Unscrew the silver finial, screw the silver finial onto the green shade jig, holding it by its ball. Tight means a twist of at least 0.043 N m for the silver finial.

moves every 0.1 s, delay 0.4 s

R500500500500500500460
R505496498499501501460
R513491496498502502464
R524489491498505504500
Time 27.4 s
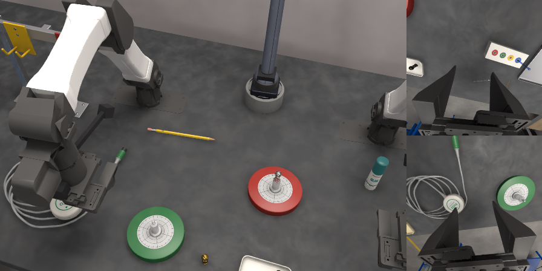C551 R444681366501600502598499478075 L588682334500600502598501478075

R534491486498507506500
R544492484497508506500
R550495486497509506500
R554497490497510506500
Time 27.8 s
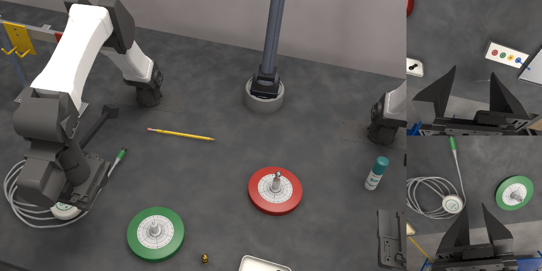C551 R447680365500600502597501477032 L588682334500600502598501478075

R556499494496510506500
R559499497495510505500
R560500498494510505500
R561500499493510504500
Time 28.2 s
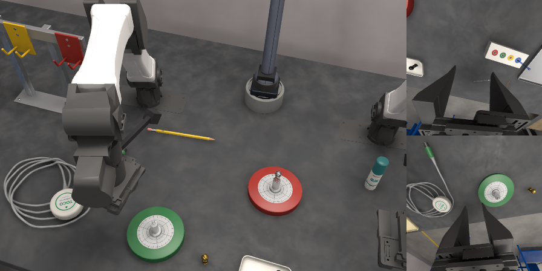C551 R465677360492600497594506465032 L588682334500600502598501478075

R559501502493509503500
R558502506493509502500
R558503509492509502500
R557504512492509501500
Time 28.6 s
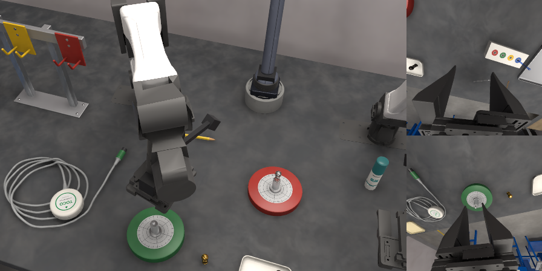C551 R488676359485598491587509452032 L588682334500600502598501478075

R557503514491509501500
R553504515492508500500
R549505516492507499500
R540507515494506500500
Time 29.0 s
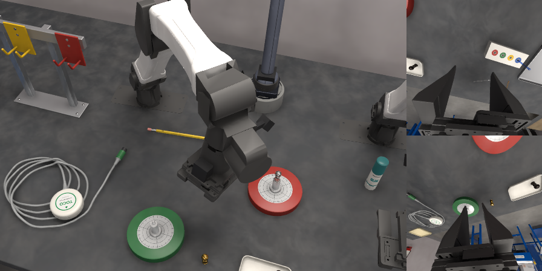C551 R511676362482597483580505441032 L588682334500600502598501478075

R531507512495505500500
R522508509
R513507506
R507506502499501501500
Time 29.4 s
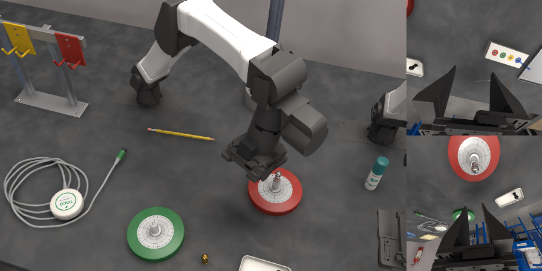C551 R531677368481595475574497432032 L588682334500600502598501478075

R503505500
hold
hold
R502506500500501501496
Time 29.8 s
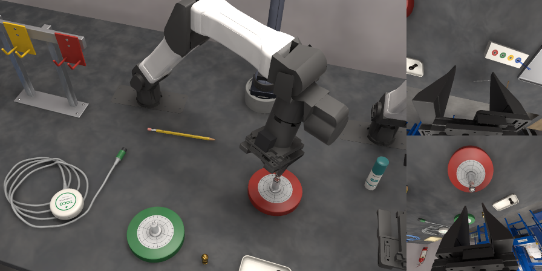C551 R538679372480594472572495430032 L588682334500600502598501478075

R505510502501504500500
R509516505501507500500
R511522508501510500500
R511526509501512500500
R507524507501509501500
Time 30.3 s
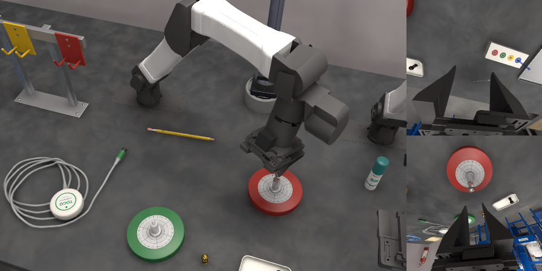C551 R538679372480594472571494430028 L588682334500600502598501478075

R504520505502506502500
R502516503
R502513503
R501509503
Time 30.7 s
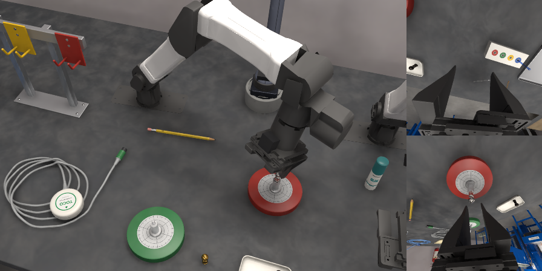C551 R542685374478594475562494421028 L588682334500600502598501478075

hold
hold
hold
R502499502500500499482
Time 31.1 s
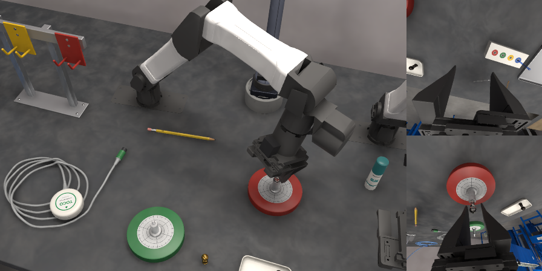C551 R542689375476594477558495418028 L588682334500600502598501478075

R502494503
R502495502499497499500
R502496501498490500496
R501496501498470500500
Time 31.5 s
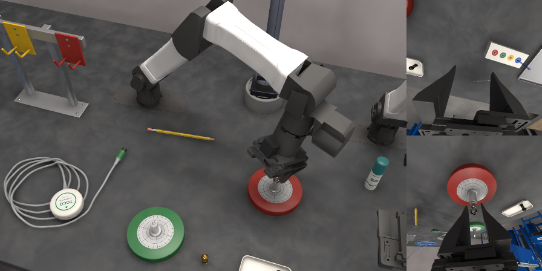C551 R542690375475594477558496418028 L588682334500600502598501478075

R501496502498450501500
R500497502498439501500
R499498502499436501500
R499499503499435501500
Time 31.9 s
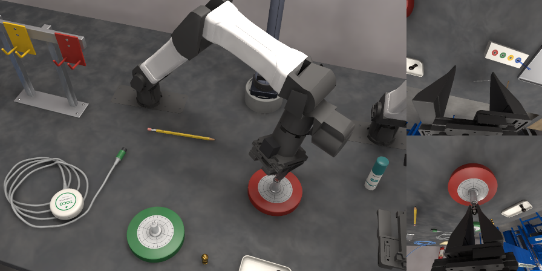C551 R542690375476594476561496421013 L588682334500600502598501478075

R500499504499435501500
R499500504499436502500
R499500504500436502500
R499502505501436502500
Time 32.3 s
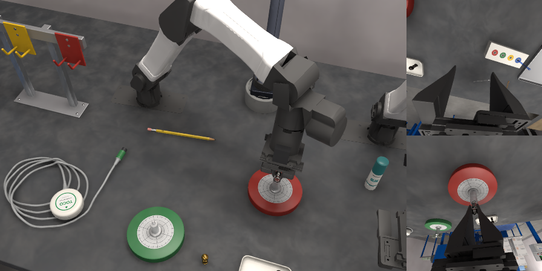C551 R542689375497593462599496483013 L588682334500600502598501478075

R499503505501436503500
R499503505501436503500
R499503505501436504500
R498502504501436504500
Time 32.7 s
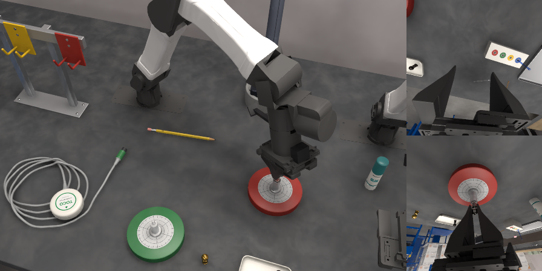C551 R542689374525592469576501566013 L588682334500600502598501478075

R498502504501436504500
R499501505501436504500
R499501506501440504500
R499500505501461502500
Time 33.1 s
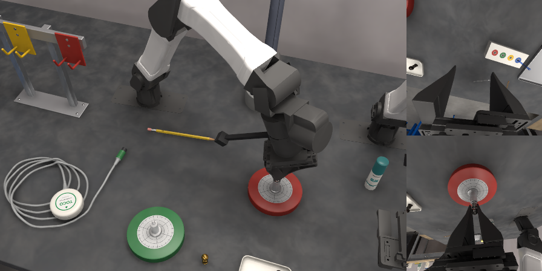C551 R542689374538592495498506600013 L588682334500600502598501478075

hold
R498499503502497501500
hold
hold
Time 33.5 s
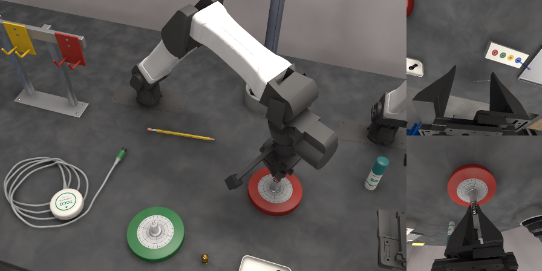C551 R543690375524594522422506562013 L588682334500600502598501478075

R499498500500499498500
R499497498499503496512
R499498500500524495500
R499498502502548496500
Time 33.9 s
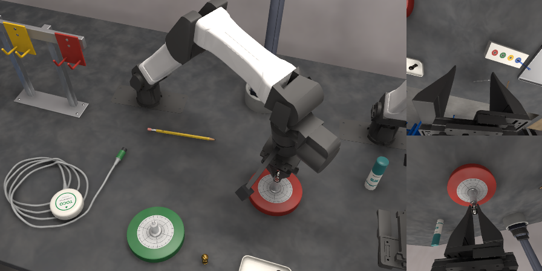C551 R542690375521594525414505551013 L588682334500600502598501478075

R498497502503561496500
R499495501502565496500
R499495501502565496500
R500496502502564495500
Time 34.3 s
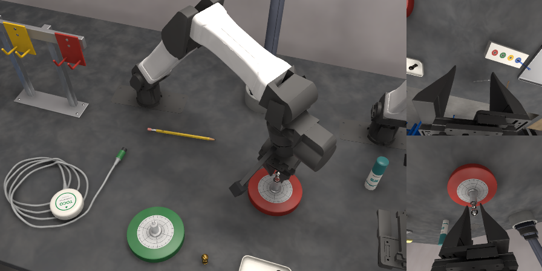C551 R542691375528594520426508567025 L588682334500600502598501478075

R501497503502563495500
R501497502502563496500
R502497501502564497500
R502498501502565497500
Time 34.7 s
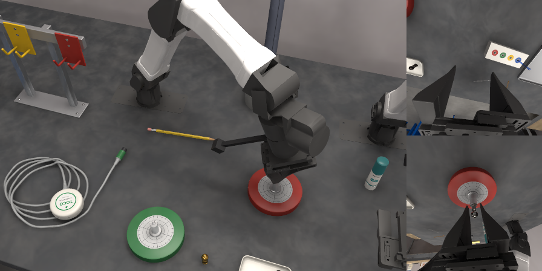C551 R541690375538592492506506600025 L588682334500600502598501478075

R504498501502564497500
R505500499501564497500
R503502499502564497500
R501503500502565498500
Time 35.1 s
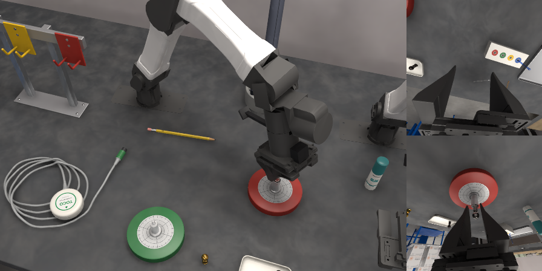C551 R541691376522592468581501559025 L588682334500600502598501478075

R501503499503565498500
R501502498503561498493
R500501498502540499500
R500500499500514501493
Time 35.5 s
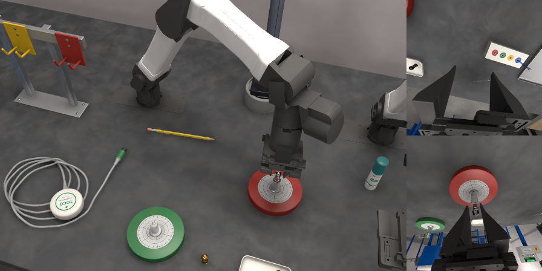C551 R542690376494593464597496475025 L588682334500600502598501478075

R500500500498481502500
R499498500497454502496
R497498499496440503500
R496499499496435503500
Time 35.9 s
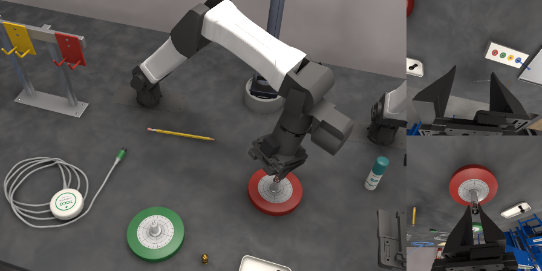C551 R542690376476594477559495420013 L588682334500600502598501478075

R497499499496434503500
R498500500497434502500
R498501500497434503500
R498502500497435503500
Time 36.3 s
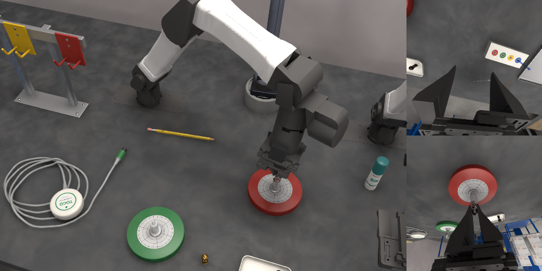C551 R542689375492593464595496468013 L588682334500600502598501478075

R499504500498435503500
R499506500499435504500
R500506501499435504500
R500505501499435504500
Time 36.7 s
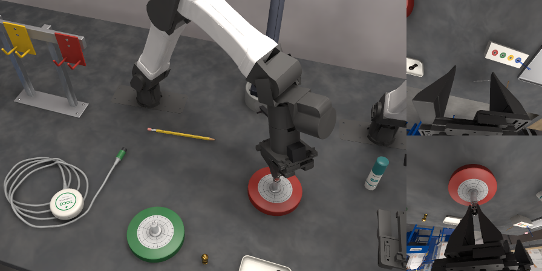C551 R541689375522591465584501554013 L588682334500600502598501478075

R500504501499435504500
R500504501498435504500
R500503501498436504500
R500503501499439503500
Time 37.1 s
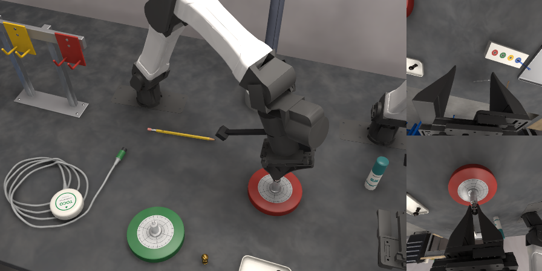C551 R542689374539591490511507599013 L588682334500600502598501478075

R499503501500460503500
R498502501500486502512
R499500502501520500500
R499499504502547498500
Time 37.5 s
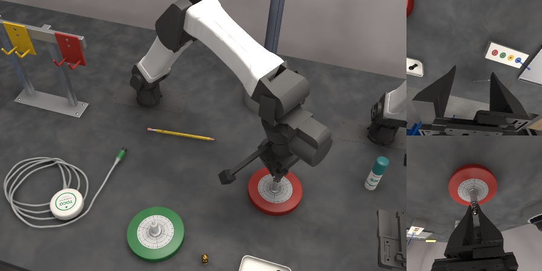C551 R542690374531593518430509571013 L588682334500600502598501478075

R498497504502561497500
R499494503502564496500
R501494502502564496500
R501495503502564495500
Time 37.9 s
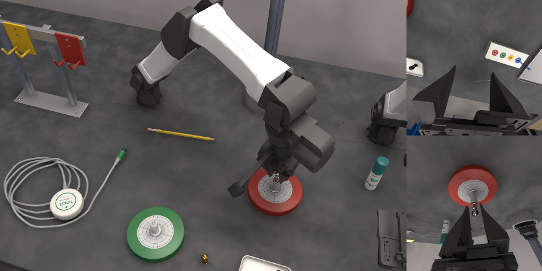C551 R542691374529594520426508567025 L588682334500600502598501478075

R501497503502564495500
R501497502502564496500
R502498501502565497500
R503499501502565497500
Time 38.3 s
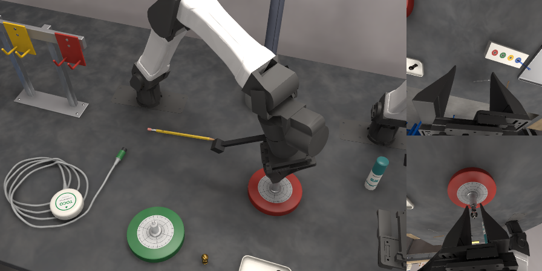C551 R541690375538592493505506600025 L588682334500600502598501478075

R504499499502564497500
R505500498501564497500
R504501499502564497500
R503502500502564498500
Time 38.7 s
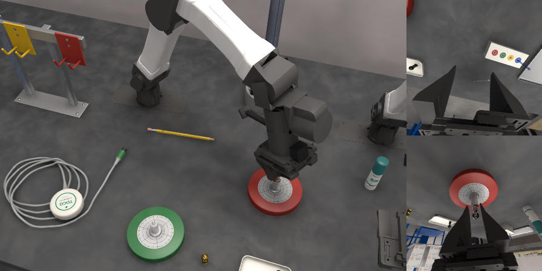C551 R541691376522592468581501559025 L588682334500600502598501478075

R502501499503565498500
R500501498503561498486
R499501498502541499500
R499502499501519500500
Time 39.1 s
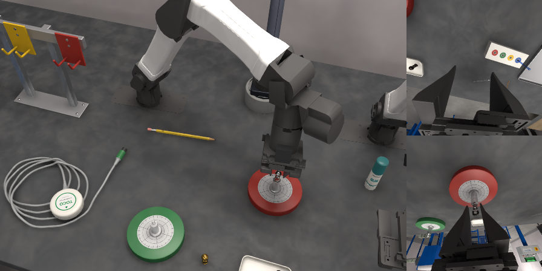C551 R542690376494593464597496475025 L588682334500600502598501478075

R499502499500506501496
hold
hold
hold
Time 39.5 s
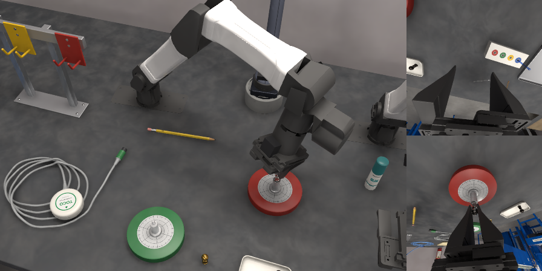C551 R542690376476594477559496419013 L588682334500600502598501478075

hold
R497500496499476502500
R495499495497451503500
R494499496496437503500
R495499496496436502500
R496500496496436503500
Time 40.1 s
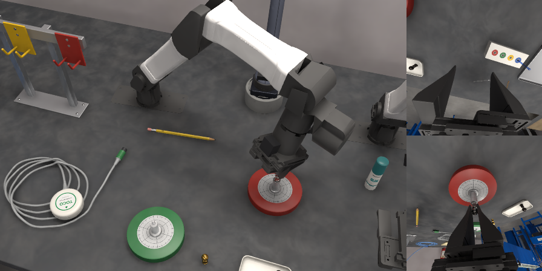C551 R542690376476594478557496418013 L588682334500600502598501478075

R497500496496436503500
R498501496496437502500
R499502496496436502500
R500503497497435502500
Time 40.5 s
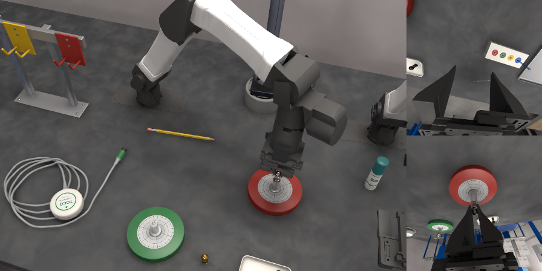C551 R541689375496593463598496481013 L588682334500600502598501478075

R501504497497435503500
R502504498497435503500
R502504499498436503500
R502504500498436503500
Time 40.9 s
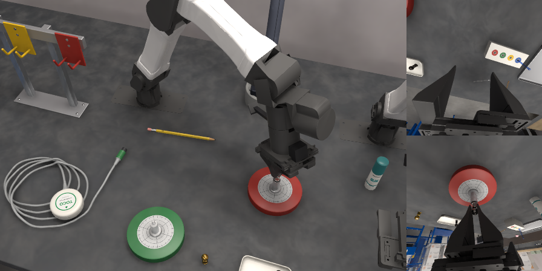C551 R541689375525592468577501563013 L588682334500600502598501478075

R502504501498435503500
R502503502499435503500
R501502502499440503500
R500502502500460502500
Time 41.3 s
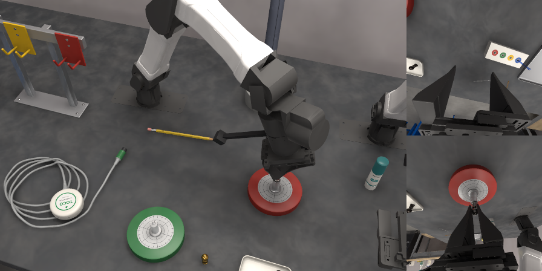C551 R541689374539592494499507600013 L588682334500600502598501478075

R499501501501486501512
R498500501501520499500
R498499501502547498500
R498497503503561496500
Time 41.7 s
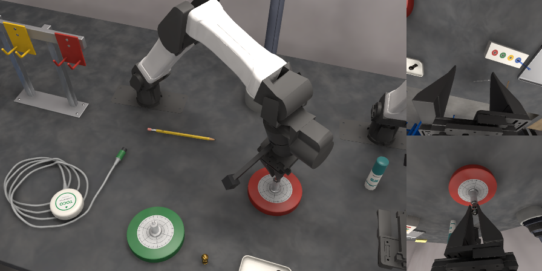C551 R542689374528594521423509563013 L588682334500600502598501478075

R500495503503565495500
R501494503502565495500
R502494503502564496500
R501495503502564496500
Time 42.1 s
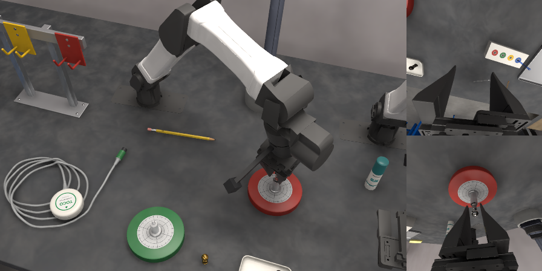C551 R542690374530594517433508574025 L588682334500600502598501478075

R500496502502564496500
R501498502502564496500
R502499501502564497500
R502499501501564497500
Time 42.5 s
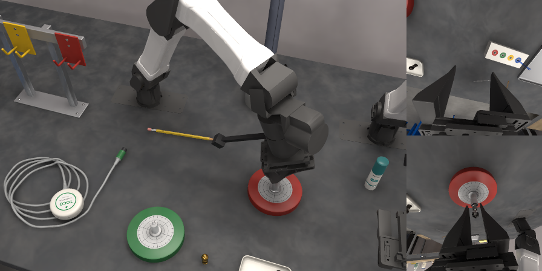C551 R541690374537592489516505598025 L588682334500600502598501478075

R503499499501565497500
R504501499502564497500
R503503500503565498500
R501503500503564498500
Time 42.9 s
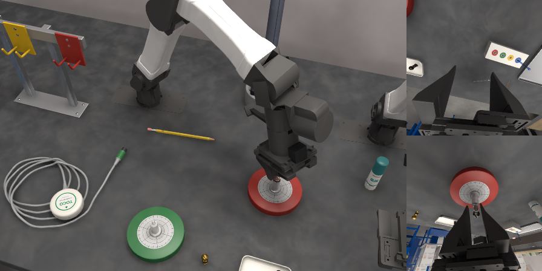C551 R541690376519592466587500550025 L588682334500600502598501478075

R499503498502560499493
R499502498501540499500
R500502499501515501492
R500500501499481502500
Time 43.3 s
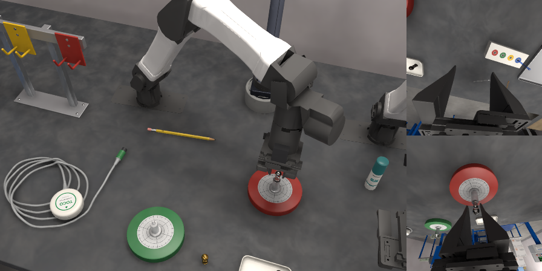C551 R541689376490593465593496463025 L588682334500600502598501478075

R500498501497454503496
R498499499496439502500
R497500498497435503500
R498500500497434503500
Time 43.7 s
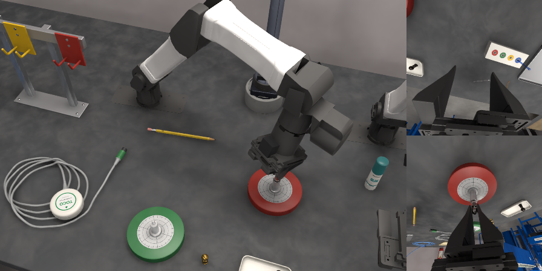C551 R541690375476594477559496420013 L588682334500600502598501478075

R498501500497434503500
R498501500497435503500
R498502500498435504500
R498503500498435504500
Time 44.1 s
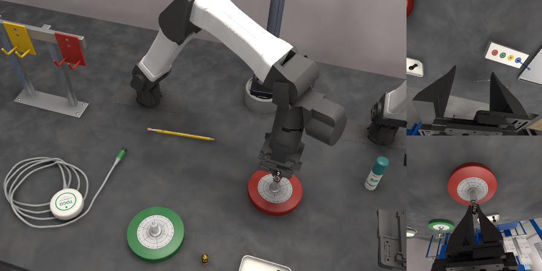C551 R541689375496592462598496479013 L588682334500600502598501478075

R498505500498435504500
R498505500498436504500
R498506500498436504500
R497505500498436505500
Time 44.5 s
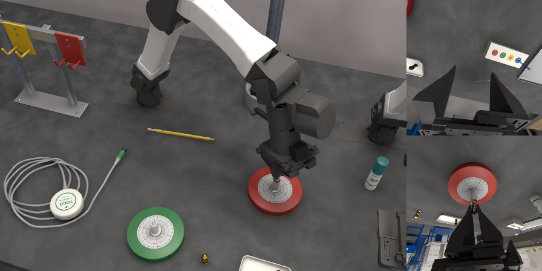C551 R542689374526591467577501563013 L588682334500600502598501478075

R497505500498436505500
R497504500498436505500
R498503500498440504500
R497502499499461503500
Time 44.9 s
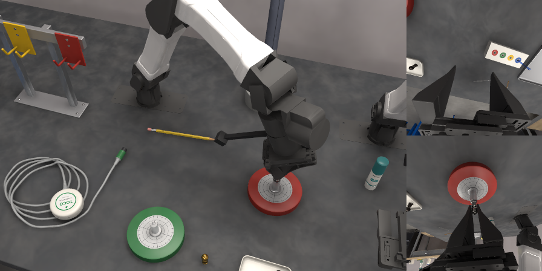C551 R542689374541591494499507600013 L588682334500600502598501478075

R496501497499486502512
R496500496500520501500
R496498497501547499500
R497497500502562498500
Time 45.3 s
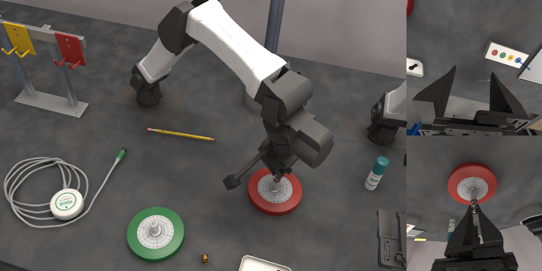C551 R542689374529593522423509563013 L588682334500600502598501478075

R499495502502565496500
R500495501501566496500
R500495503501564496500
R501496503502563495500
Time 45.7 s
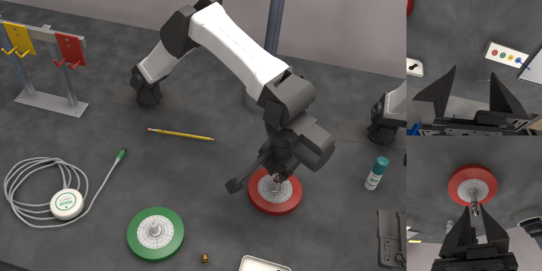C551 R542690374531593518433508574025 L588682334500600502598501478075

R501497503502564495500
R501498502502565496500
R502499501502565497500
R502499501502565497500
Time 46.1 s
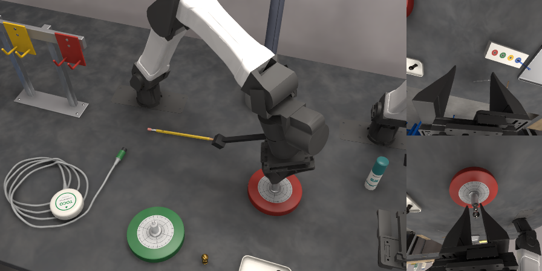C551 R541690374537592489516506599025 L588682334500600502598501478075

R504499500502564497500
R504501499502564498500
R502502499502564498500
R500502498503565498500
